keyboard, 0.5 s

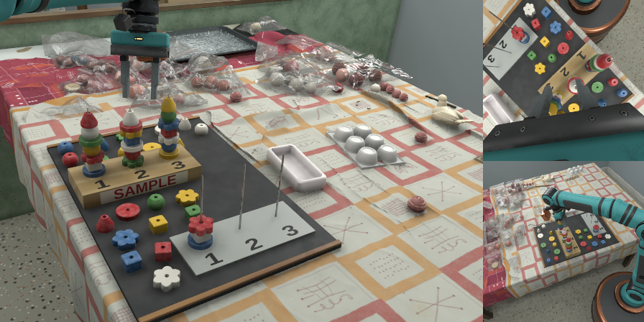R -181 413 930, 1 94 -34, -100 1 0, 46. Camera 636, 3 52 85, 100 -7 0

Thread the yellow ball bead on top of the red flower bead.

> a36 f97 w54
